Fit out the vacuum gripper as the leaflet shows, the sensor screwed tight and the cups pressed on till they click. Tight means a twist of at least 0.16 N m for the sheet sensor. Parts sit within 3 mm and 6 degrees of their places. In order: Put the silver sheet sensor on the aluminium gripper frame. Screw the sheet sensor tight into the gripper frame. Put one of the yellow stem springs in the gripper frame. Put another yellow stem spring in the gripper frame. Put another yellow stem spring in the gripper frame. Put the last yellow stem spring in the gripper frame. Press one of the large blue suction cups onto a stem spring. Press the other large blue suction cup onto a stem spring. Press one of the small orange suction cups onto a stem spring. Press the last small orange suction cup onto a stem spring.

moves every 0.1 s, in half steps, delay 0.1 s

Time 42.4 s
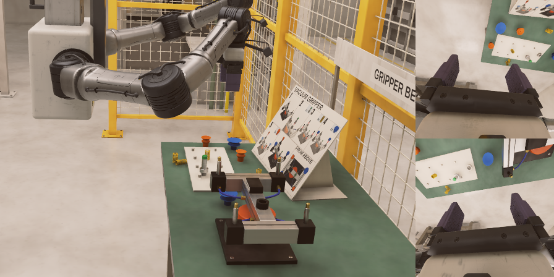C520 R522599623500600500514500401094e483589561 L531599757500600500514500401094e466588794

hold
R500494500 L500494500
R500480500e500482500 L500480500e500482500
R500464500e500464500 L500464500e500464500
R500452500e500454500 L502452499e500454500
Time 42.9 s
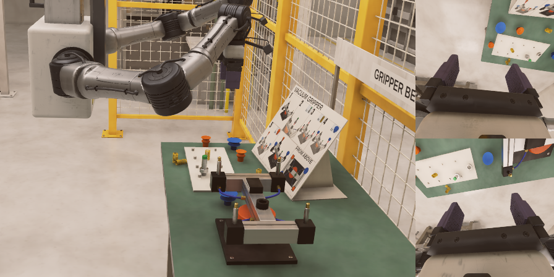C520 R522595623500600500514500401094e483585561 L530595757500600500514500401094e466584793

R500450500e501454502 L500450500e501452498
R500456500e501458502 L500454500e499458498
R500466500e501466502 L500466500e500466500
R500476500e499470498 L500476500e499472502
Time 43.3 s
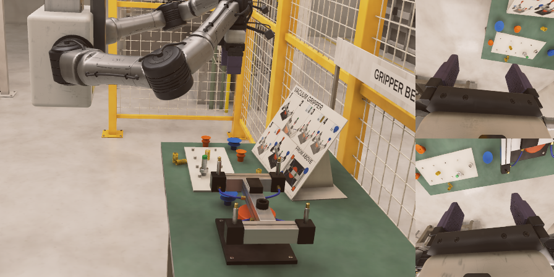C520 R522585623500600500514500401094e483576561 L531585757500600500514500401094e466574793

Re499480496 Le499482504
hold
R500500500
hold
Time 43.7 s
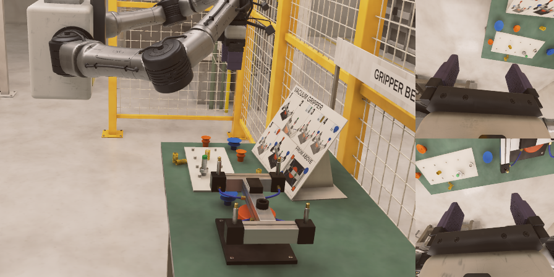C520 R522584623500600500514500401094e483574561 L531584757500600500514500401094e466572794

hold
B500500502
B501500512
B501500528
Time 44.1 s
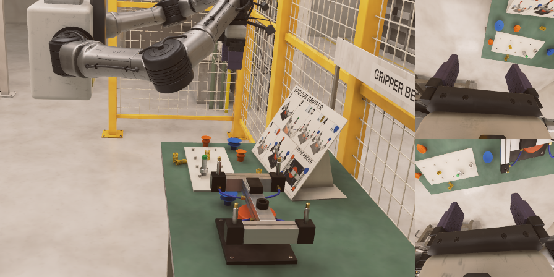C520 R523584625500600500516500401094e484574562 L530584759500600500515500401094e465572795

B502500545
B502500557
B503500565
B503499566
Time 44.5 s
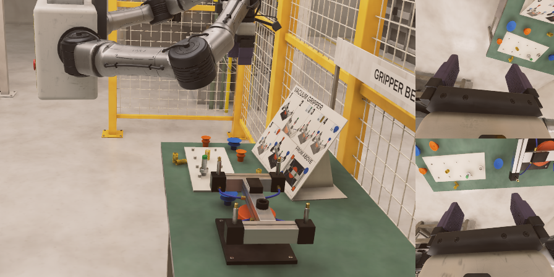C520 R530584646500600500531500405094e502574578 L516584780500600500531500405094e446572805

B502499563
B502500553
B502500540
B501500523
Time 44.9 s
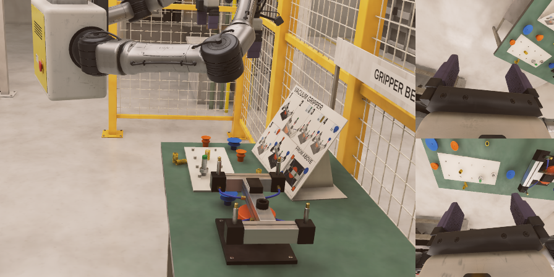C520 R534584669500600500546500411094e518574597 L498584799500600500546500411094e425572812

hold
hold
hold
hold
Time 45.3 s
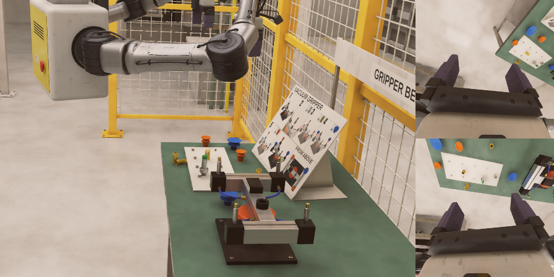C520 R534584671500600500547500412094e519574599 L497584800500600500547500412094e423572812

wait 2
E499500
E484497
E456492
E421486
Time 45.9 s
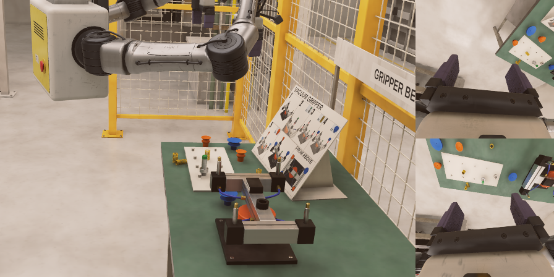C520 R534584671500600500547500412094e519574599 L497584800500600500547500412094e423572812

E392481
E376479
E377479
E395482
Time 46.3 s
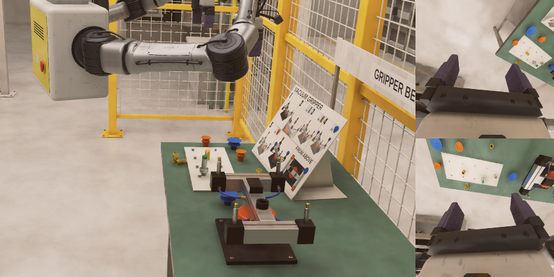C520 R534584671500600500547500412094e519574599 L497584800500600500547500412094e423572812

E427487
hold
hold
hold
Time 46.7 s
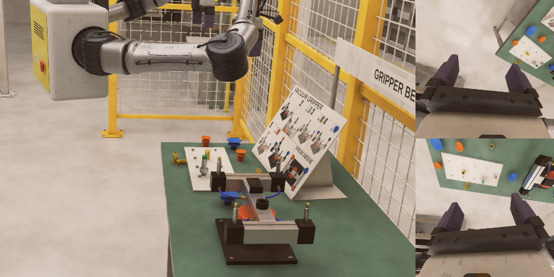C520 R534584671500600500547500412094e519574599 L497584800500600500547500412094e423572812

hold
hold
hold
R497506500500500500460
R487534498500504500460e493496480
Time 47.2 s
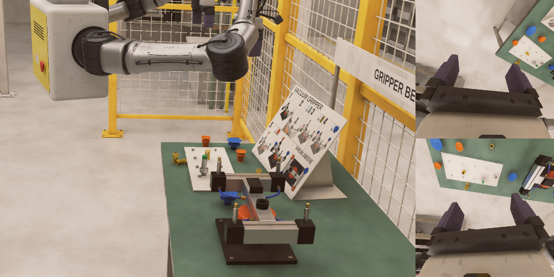C520 R534585671500600500547500412094e519574599 L497584800500600500547500412094e423572812

R476566495500510500460e485488462
R469584493500512500500e482490457
R466590493500512500460e486508464
R465592494500512500460e491526473
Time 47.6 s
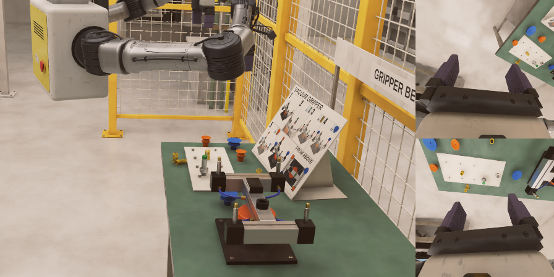C520 R528601670501600500540499408075e515573591 L497584800500600500547500412094e423572812

R465594494501512501460e494536481
R466592493501512501467e494538481
R466592493500514500500e495538486
R465592494500514500500
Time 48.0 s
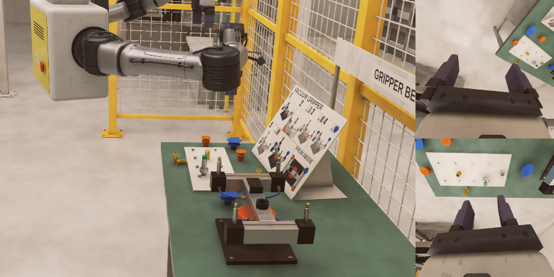C520 R521621668500600500531500405039e514581587 L497584800500600500547500412094e423572812

R465594494500512500500
R465592494500512500500
R466592493500512500500
R466592493500512500500
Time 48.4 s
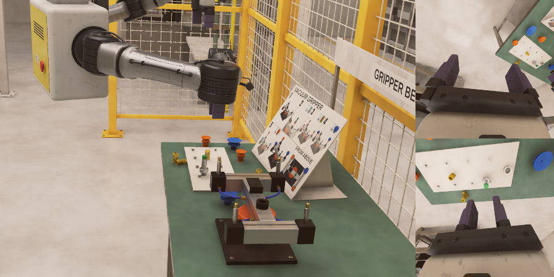C520 R512644667500600500521499402033e513590586 L497584800500600500547500412094e423572812

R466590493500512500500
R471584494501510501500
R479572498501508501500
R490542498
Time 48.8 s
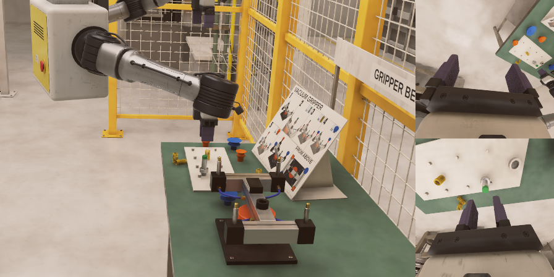C520 R507659666500600500514500401033e512599586 L496584800500600500547500412094e423572812

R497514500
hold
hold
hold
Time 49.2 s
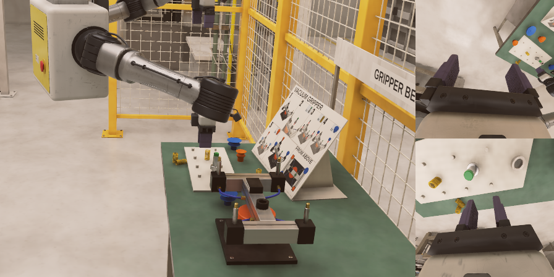C520 R507661666500600500514500401033e512600586 L497584800500600500547500412094e423572812

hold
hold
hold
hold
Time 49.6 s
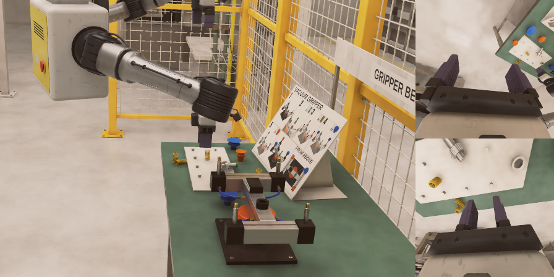C520 R507661666500600500514500401033e512600586 L497584800500600500547500412094e423572812

hold
R504502502
R523510514
R543522526
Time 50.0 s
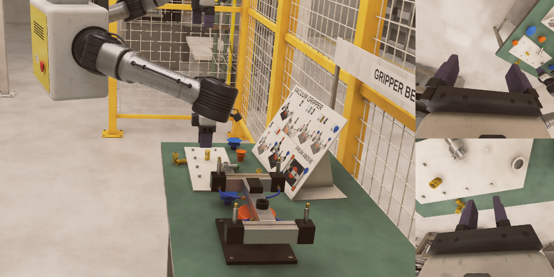C520 R509662667500600500514500401033e513600587 L496584800500600500547500412094e423572812

R537536523
R519548512
R504554502
R500550500
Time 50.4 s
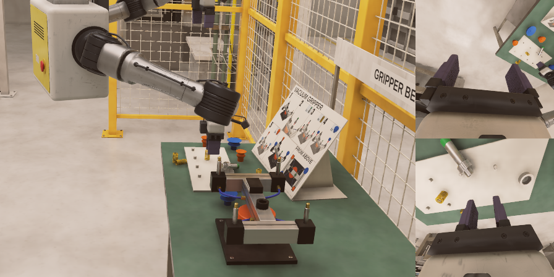C520 R514673670499600500514500401033e514605591 L496584800500600500547500412094e423572812

R500542500
R500532500
R499518499e501502504
R500506500
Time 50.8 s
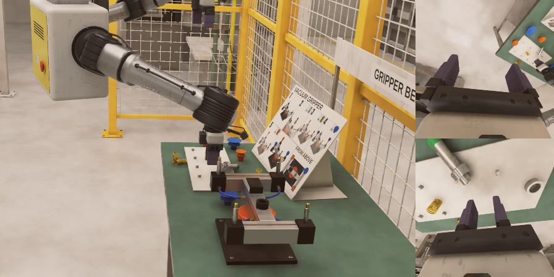C520 R514679670500600500514500401033e513607592 L496584800500600500547500412094e423572812

hold
R500500500500500500467
hold
hold
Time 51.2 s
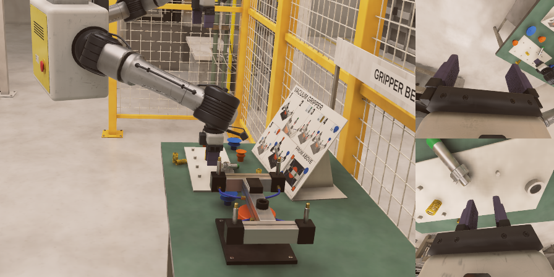C520 R514678670500600500514500401030e513607592 L497584800500600500547500412094e423572812

hold
hold
hold
hold
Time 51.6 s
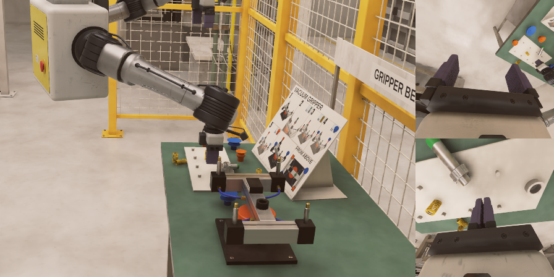C520 R514678670500600500514500401000e513607592 L497584800500600500547500412094e423572812

hold
R500494500
R502470493500498500500
R505444482500492500500
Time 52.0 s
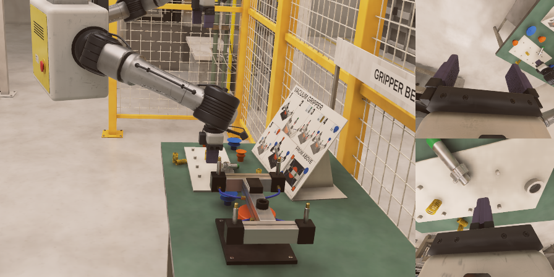C520 R514676670500600500515500401000e513606591 L496584800500600500547500412094e423572812

R514440453500482500500
R521448427500474500500
R523454412500468500500
R524456411500466500500
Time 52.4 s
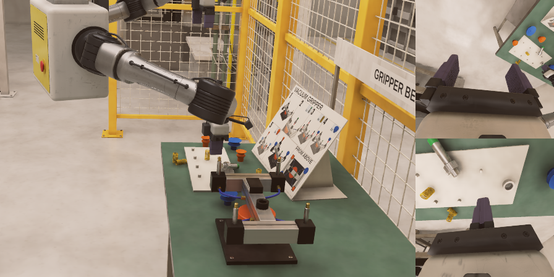C520 R518663654500600500535500406000e507598577 L497584800500600500547500412094e423572812

R527456411500464500500
R526456409500464500500
R524456408500466500500
R524456411499466499500
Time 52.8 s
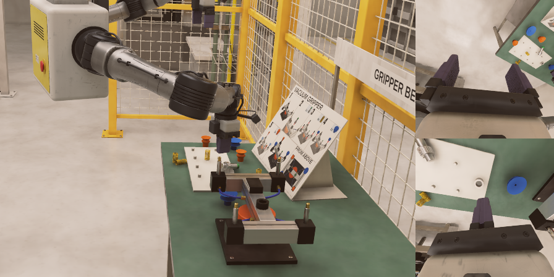C520 R523653634500600501558500418000e495590561 L497584800500600500547500412094e423572812

R526456409497464500500
R526458409499464501500
R526458409500466500500
R526458409500464500500
